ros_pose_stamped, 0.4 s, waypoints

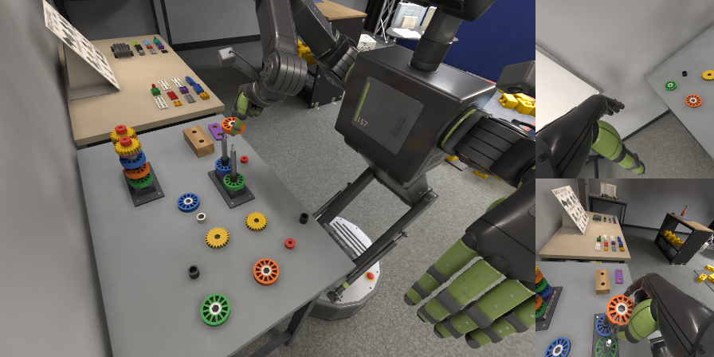R 428 -183 206, 37 -19 -91, -46 -89 0, 35, tips 15 12 124, 15 80 125, 7 43 66, -9 40 59, -20 38 54. L 417 326 309, 0 0 -100, -100 0 0, 96, tips 15 12 123, 21 -106 124, 4 -106 125, -13 -107 122, -28 -104 102. Base. Camera 669 310 565, -42 -57 -71, -84 53 7
right_pose: {position: {x: 0.4280, y: -0.1826, z: 0.2064}, orientation: {x: 0.950, y: -0.231, z: 0.205, w: 0.050}}
right_gripper: {position: 0.0351}
right_thumb: {thumb_x: 0.0150, thumb_y: 0.0118, thumb_z: 0.1243}
right_index: {index_x: 0.0147, index_y: 0.0805, index_z: 0.1252}
right_middle: {middle_x: 0.0067, middle_y: 0.0434, middle_z: 0.0657}
right_ring: {ring_x: -0.0094, ring_y: 0.0404, ring_z: 0.0593}
right_little: {little_x: -0.0200, little_y: 0.0381, little_z: 0.0543}
left_pose: {position: {x: 0.4172, y: 0.3263, z: 0.3089}, orientation: {x: 0.707, y: -0.707, z: 0.000, w: 0.002}}
left_gripper: {position: 0.0960}
left_thumb: {thumb_x: 0.0151, thumb_y: 0.0120, thumb_z: 0.1231}
left_index: {index_x: 0.0211, index_y: -0.1056, index_z: 0.1242}
left_middle: {middle_x: 0.0040, middle_y: -0.1062, middle_z: 0.1253}
left_ring: {ring_x: -0.0125, ring_y: -0.1069, ring_z: 0.1215}
left_little: {little_x: -0.0281, little_y: -0.1044, little_z: 0.1022}
base: {forward: 0.0000, left: 0.0000, turn_left: 0.000}

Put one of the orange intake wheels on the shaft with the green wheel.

right_pose: {position: {x: 0.4480, y: -0.1460, z: 0.1978}, orientation: {x: 0.950, y: -0.231, z: 0.205, w: 0.050}}
right_gripper: {position: 0.0215}
right_thumb: {thumb_x: 0.0150, thumb_y: 0.0208, thumb_z: 0.1237}
right_index: {index_x: 0.0154, index_y: 0.0716, index_z: 0.1245}
right_middle: {middle_x: 0.0067, middle_y: 0.0434, middle_z: 0.0662}
right_ring: {ring_x: -0.0100, ring_y: 0.0406, ring_z: 0.0596}
right_little: {little_x: -0.0195, little_y: 0.0379, little_z: 0.0547}
left_pose: {position: {x: 0.4175, y: 0.3269, z: 0.3086}, orientation: {x: 0.707, y: -0.707, z: -0.001, w: 0.001}}
base: {forward: 0.0002, left: 0.0003, turn_left: 0.000}
